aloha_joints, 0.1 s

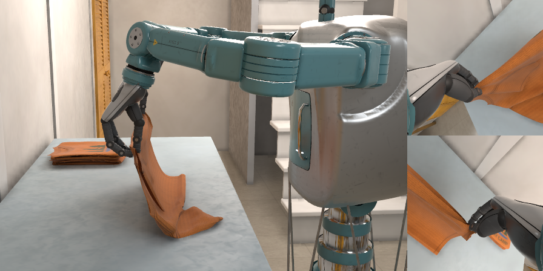R joints 102 42 -87 95 78 -85 53, 547 -202 982, -33 -1 -94, 94 0 -33, 0, tips 14 44 122, 22 54 125, 2 54 124. L joints 101 45 -85 95 78 -85 51, 546 224 982, -33 0 -94, -94 -1 33, 0, tips 16 -43 123, 20 -58 125, 4 -57 124. Torso joints 262. Base. Camera 490 1287 1247, -8 -97 -22, -100 8 1
[1.768, 0.785, -1.486, 1.660, 1.362, -1.479, 0.882, 0.00, 0.016, -0.043, 0.123, 0.020, -0.058, 0.125, 0.004, -0.057, 0.124, 1.785, 0.731, -1.510, 1.651, 1.366, -1.475, 0.918, 0.00, 0.014, 0.044, 0.122, 0.022, 0.054, 0.125, 0.002, 0.054, 0.124, 0.262, 0.000, 0.000, 0.000]

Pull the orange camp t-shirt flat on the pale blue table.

[1.773, 0.754, -1.479, 1.594, 1.356, -1.472, 0.846, 0.00, 0.021, -0.078, 0.101, 0.020, -0.032, 0.112, 0.005, -0.046, 0.119, 1.789, 0.698, -1.504, 1.579, 1.361, -1.469, 0.879, 0.00, 0.021, 0.079, 0.101, 0.019, 0.029, 0.111, 0.004, 0.043, 0.118, 0.262, 0.000, 0.000, 0.000]
